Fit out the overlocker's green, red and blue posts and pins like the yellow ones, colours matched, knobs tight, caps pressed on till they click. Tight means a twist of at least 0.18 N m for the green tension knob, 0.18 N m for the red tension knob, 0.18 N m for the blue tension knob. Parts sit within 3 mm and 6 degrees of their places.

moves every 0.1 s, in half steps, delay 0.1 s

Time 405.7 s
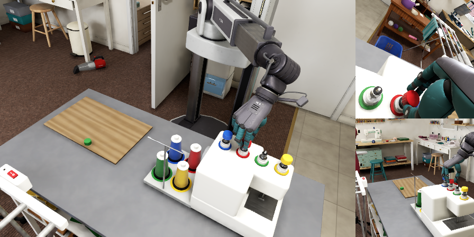C541 R558633379500600500421500439021t513526622i524561623m506562622r492530574l483531565e575584423

R496500501502566500500t507527489i497485495m500487494r500499496l501499496
R496500503502556500500t510530487i497484495m500484493r500499496
R496498503502538500500t514534484i497483494m499482491r500499496l500500498
R496498503500518500500t516535483i497483494m498480490r500499496l500501498
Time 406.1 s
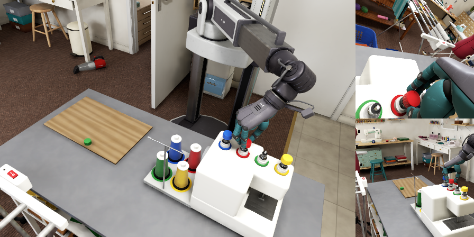C541 R558633379500600499403500477019t506527621i524559622m508563623r492529569l484530560e580584413

R496498503500506500500t518535483r500499496
Rt519535483r500500496l500501499
hold
Rt519536482i494483494m494479489r500500497l500500499
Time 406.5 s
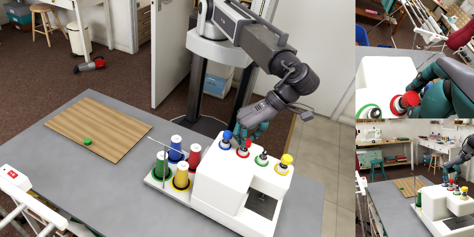C541 R558633379500600500402500481018t507527621i526558622m511562622r492528565l483531557e580584413

R498500500500504498500
R498500500500518498500t521536482r500500498
R496500503502534500500i496481493m499480490
R496500503502542500500t522536481m500481491
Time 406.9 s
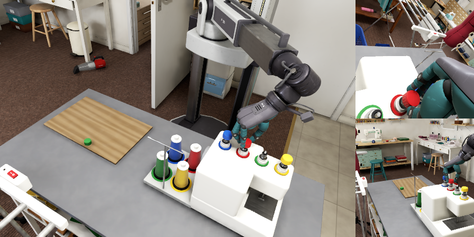C541 R558633379500600500400500492018t508527621i524561623m504561622r492528564l483531556e580584410

R498500500500542500500i496479493m501484492
R496500501500528500500
Rt511536482
hold
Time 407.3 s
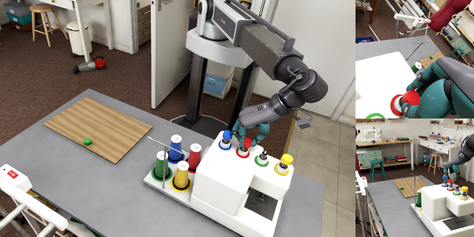C541 R558633379500600499401500510019t518527621i525560622m506561622r492528564l483531556e581584405

hold
R498500500502518498500
R498500500500536498500
R498500502500544500500
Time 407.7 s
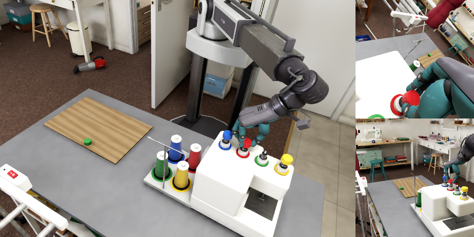C541 R558633379500600499402500522019t516527621i525560622m506562622r492528564l483531556e581583402

R496500503500540500500
R499500504502526498500t505538481i494477490m499476489
Rt492525488i496482493m499477491
Rt491517492
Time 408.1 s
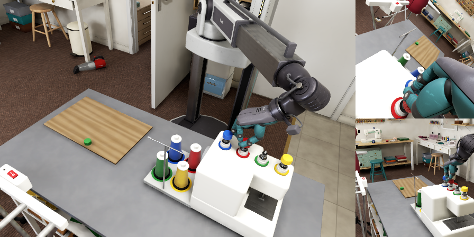C541 R556633379500600499408500540000t530549614i523554621m505556622r492528564l483531556e579584397

Ri496481492m500480491
R511500502t494515492l500500501
Rt493506497i499490496m500489493r499501502l501500502
Rt490485505i501508501m501508499r499501506l500501509
Rt489469507i501519502m501519500r499502512l500500510
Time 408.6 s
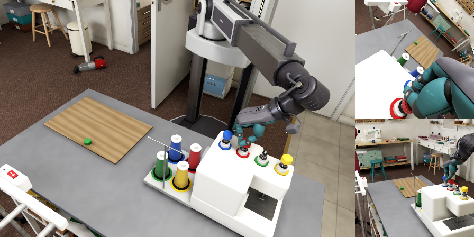C541 R556633379500600500409500540000t530550614i522555621m505557623r492529565l483530557e580583397

Rt488465508i501515501m501517500l499502511
Rt485459509i501515501m501515501r500502506
Rt483456508m501506500r500501503
Rt479455505l500501502
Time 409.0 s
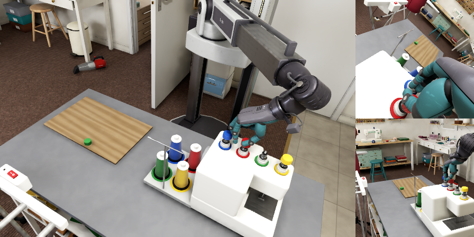C541 R557632379500600499409501541031t527529619i524574623m506576623r491531577l482532569e581583397

Rt489487500
Rt500508500
R496496499t504516501
R498480498
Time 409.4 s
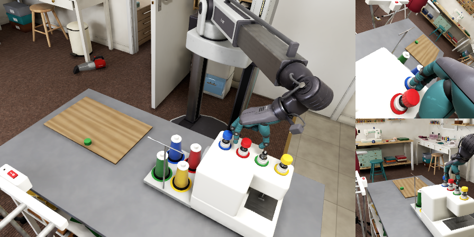C541 R558633380500600500408500540057t511505622i524577623m507577623r491531578l482533570e581583397

R498462500t502506500
R496464503500488500500
R492474501500476500500
R489484504500468500500
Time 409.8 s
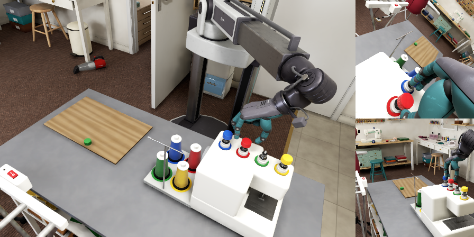C541 R558627380500600500407501537045t515517622i524577623m507577623r491531578l482533570e581579398

R487490504500464500500
R485492507500462500500
R483492507498462500500
R483494507498462500500
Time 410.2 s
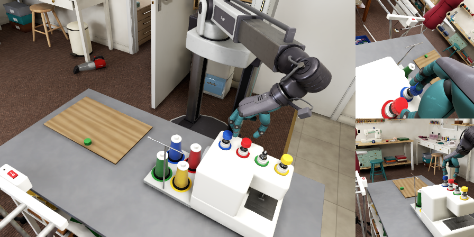C541 R555624381501600500400501509044t515518622i524577623m507577623r491531578l482533570e578576408

R483496509500462502500
R483498507500462502500
R483498507498462500500
R483498507498462498500
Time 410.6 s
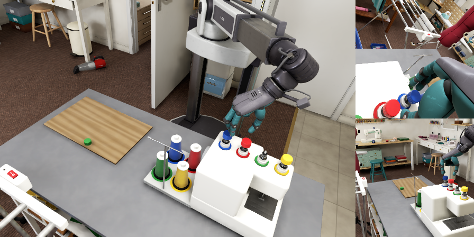C541 R552624382500600500402500481044t515518622i524577623m507577623r491531578l482533570e574576417

R483498509500462500500
R481498509500462500500
R481500507498462500500
R483500507498462500500
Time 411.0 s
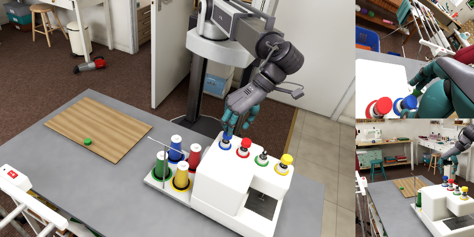C541 R549624384500600500410500457044t515518622i524577623m507577623r491531578l482533570e570576424

R483504507500466500500
R481508507500476500500
R481516507500486500500
R489520506
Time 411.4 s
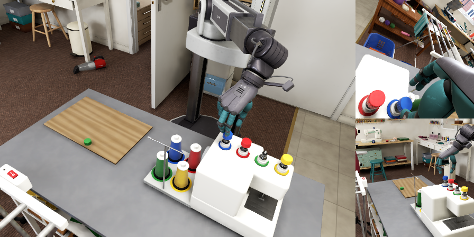C541 R546625386500600500423500436044t515518622i524577623m507577623r491531578l482533570e562578432

R494522501
R496522501
R496522501
R498522500
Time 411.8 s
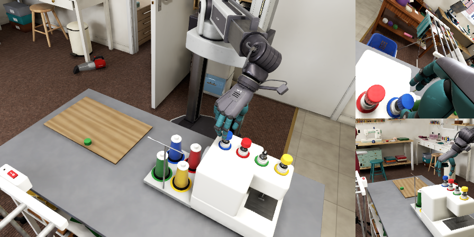C541 R545630386500600500424500435044t515518622i524577623m507577623r491531578l482533570e562582432

R498518498
R498512498
hold
hold
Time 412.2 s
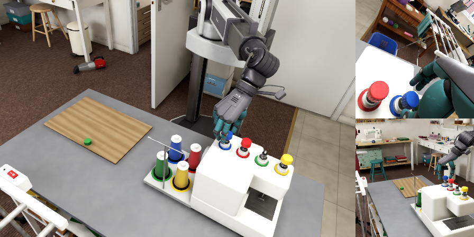C541 R545633386500600500424500435044t515518622i524577623m507577623r491531578l482533570e562584432

hold
Rt500501500i500495500m500496500
Rt500502500i500494500m500495500
Rt500503500i500493500m500495500
Rt500504500i500493500m500495500
